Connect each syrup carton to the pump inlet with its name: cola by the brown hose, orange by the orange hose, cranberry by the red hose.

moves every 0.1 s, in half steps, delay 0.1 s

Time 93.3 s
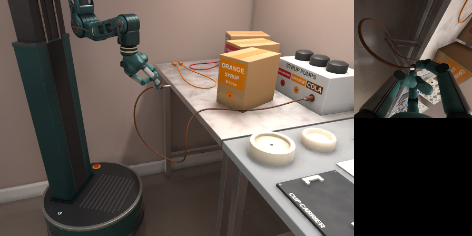C526 R482589500561579507578439509024t500530606i514508650m487508650e411540541

B510500520
B518501535
B524501549
B531502559
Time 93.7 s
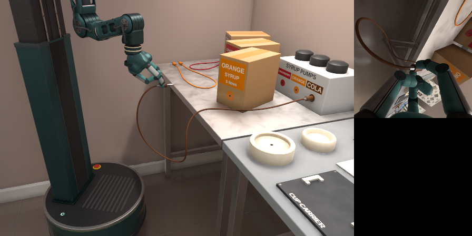C526 R487589505561579510578438513024t500530606i514508650m487508650e415540542

R505502503 B535502568
B538503574
B539503577
B540503577
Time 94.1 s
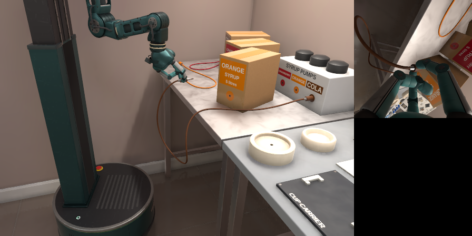C526 R508589522558579521574439527024t500530606i514508650m487508650e430540545

B538503573
B535502567
B530502559
B524501547
